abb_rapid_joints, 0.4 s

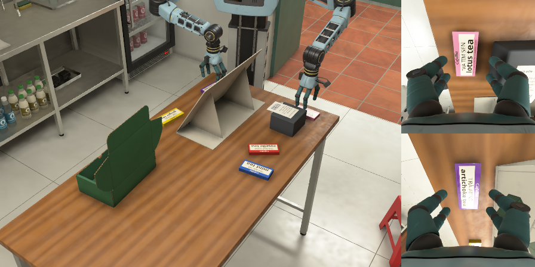R joints 79 32 -101 107 76 -77 17, 403 -77 854, 0 0 -100, 49 87 0, 71, tips 19 -44 131, 19 44 131, -19 44 131, -19 -44 131. L joints 89 60 -112 86 -88 67 2, 499 365 854, 1 -1 -100, 92 -39 1, 72, tips 19 44 131, 19 -44 131, -19 -43 131, -19 44 131. Torso joints 716. Base. Camera 2261 369 1984, -76 -21 -61, -26 97 0
T_ROB_R: MoveAbsJ [78.9,32.4,-101.1,107.4,75.6,-76.7,16.9], vmax, fine, tool0;
T_ROB_R: g_MoveTo 71.4;
T_ROB_R: Set_thumb [19.0,-43.8,131.1];
T_ROB_R: Set_index [18.6,43.8,131.1];
T_ROB_R: Set_middle [-18.6,43.8,130.8];
T_ROB_R: Set_ring [-18.6,-43.9,130.9];
T_ROB_L: MoveAbsJ [89.4,60.3,-112.0,85.9,-88.4,66.7,2.1], vmax, fine, tool0;
T_ROB_L: g_MoveTo 71.7;
T_ROB_L: Set_thumb [18.8,43.9,131.1];
T_ROB_L: Set_index [18.6,-44.0,131.4];
T_ROB_L: Set_middle [-18.6,-43.5,131.3];
T_ROB_L: Set_ring [-18.6,43.9,130.9];
Set_torso [715.5];
Set_base [0.0,0.0,0.0];

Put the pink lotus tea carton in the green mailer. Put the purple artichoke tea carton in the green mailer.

T_ROB_R: MoveAbsJ [72.7,30.2,-104.3,102.2,69.5,-71.3,16.5], vmax, fine, tool0;
T_ROB_R: g_MoveTo 71.8;
T_ROB_R: Set_thumb [19.0,-43.5,131.3];
T_ROB_R: Set_index [18.6,44.2,131.1];
T_ROB_R: Set_middle [-18.6,43.7,131.0];
T_ROB_R: Set_ring [-18.6,-44.2,130.9];
T_ROB_L: MoveAbsJ [81.9,56.2,-113.0,80.1,-89.2,59.7,1.4], vmax, fine, tool0;
T_ROB_L: g_MoveTo 72.2;
T_ROB_L: Set_thumb [18.7,44.1,131.1];
T_ROB_L: Set_index [18.6,-44.3,131.4];
T_ROB_L: Set_middle [-18.6,-43.8,131.3];
T_ROB_L: Set_ring [-18.6,43.8,130.7];
